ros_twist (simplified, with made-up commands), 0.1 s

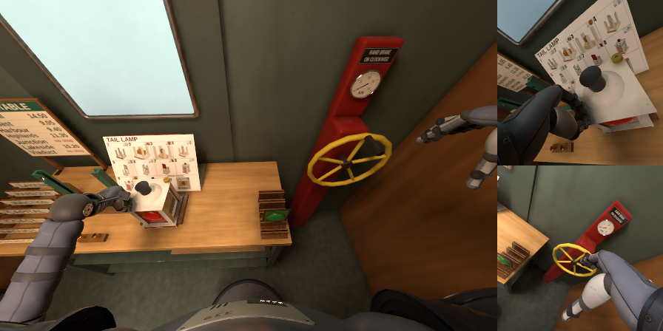R 331 -402 532, 0 0 -100, 100 0 0, 96, tips 15 -12 123, 21 106 124, 4 106 125, -13 107 122, -28 104 102. L 437 439 194, 0 0 -100, -96 -29 0, 11, tips 20 -34 123, 23 -56 123, 7 -64 125, -10 -42 56, -22 -42 51. Base. Camera 128 -5 769, 65 -3 -76, -5 -100 0

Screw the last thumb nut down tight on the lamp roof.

right_twist: {linear: {x: 0.000, y: 0.000, z: 0.000}, angular: {x: 0.00, y: 0.00, z: 0.00}}
right_gripper: {position: 0.096}
right_thumb: {thumb_x: 0.000, thumb_y: 0.000, thumb_z: 0.000}
right_index: {index_x: 0.000, index_y: 0.000, index_z: 0.000}
right_middle: {middle_x: 0.000, middle_y: 0.000, middle_z: 0.000}
right_ring: {ring_x: 0.000, ring_y: 0.000, ring_z: 0.000}
right_little: {little_x: 0.000, little_y: 0.000, little_z: 0.000}
left_twist: {linear: {x: -0.002, y: 0.004, z: 0.001}, angular: {x: 0.03, y: 0.00, z: -0.43}}
left_gripper: {position: 0.000}
left_thumb: {thumb_x: 0.000, thumb_y: 0.000, thumb_z: 0.000}
left_index: {index_x: 0.000, index_y: 0.000, index_z: 0.000}
left_middle: {middle_x: 0.000, middle_y: 0.000, middle_z: 0.000}
left_ring: {ring_x: 0.000, ring_y: 0.000, ring_z: 0.000}
left_little: {little_x: 0.000, little_y: 0.000, little_z: 0.000}
cmd_vel: {linear: {x: 0.000, y: -0.001}, angular: {z: -0.01}}
